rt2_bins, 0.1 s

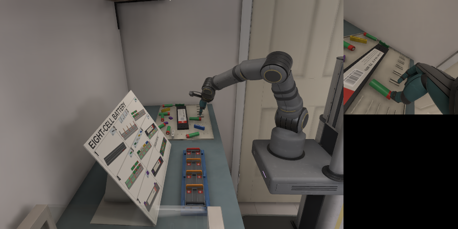R 416 -242 910, 24 -5 -97, -18 -98 0, 15, tips 13 20 104, 13 59 105, 5 36 63. Base. Camera 461 853 1389, 9 -91 -41, -100 -8 -6

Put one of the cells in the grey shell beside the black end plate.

0 133 129 133 128 128 130 206 128 128 128 128 128 128 128 128 128 128 128 128
